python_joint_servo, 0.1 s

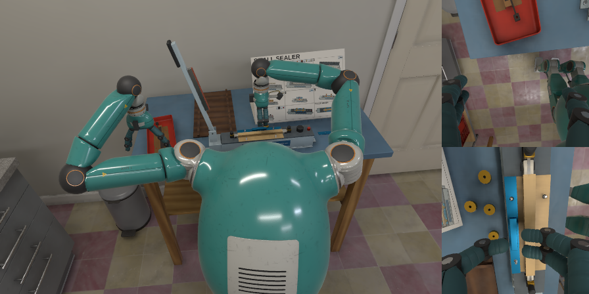R joints 130 43 -69 102 110 -99 -99, 418 7 106, -5 -2 -100, -99 -15 5, 15, tips 0 -17 129, 12 15 131, -12 15 131. L joints 127 146 -55 137 -45 116 -60, 183 404 173, 0 0 -100, 0 -100 0, 126, tips 0 75 145, 12 -74 147, -12 -74 147. Torso joints 354. Base. Camera -548 11 826, 74 13 -66, 11 -99 -8
right.servo_j([2.276, 0.747, -1.200, 1.773, 1.923, -1.730, -1.720])
right.gripper.move(0.015)
right.move_thumb(0.000, -0.017, 0.129)
right.move_index(0.012, 0.015, 0.131)
right.move_middle(-0.012, 0.015, 0.131)
left.servo_j([2.225, 2.555, -0.959, 2.385, -0.784, 2.018, -1.045])
left.gripper.move(0.126)
left.move_thumb(0.000, 0.075, 0.145)
left.move_index(0.012, -0.074, 0.147)
left.move_middle(-0.012, -0.074, 0.147)
torso.move(0.354)
base.move(0.000, 0.000, 0.000)

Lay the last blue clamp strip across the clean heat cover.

right.servo_j([2.284, 0.868, -1.173, 1.811, 1.962, -1.773, -1.782])
right.gripper.move(0.013)
right.move_thumb(0.000, -0.016, 0.129)
right.move_index(0.012, 0.016, 0.131)
right.move_middle(-0.012, 0.014, 0.131)
left.servo_j([2.224, 2.553, -0.953, 2.383, -0.780, 2.020, -1.042])
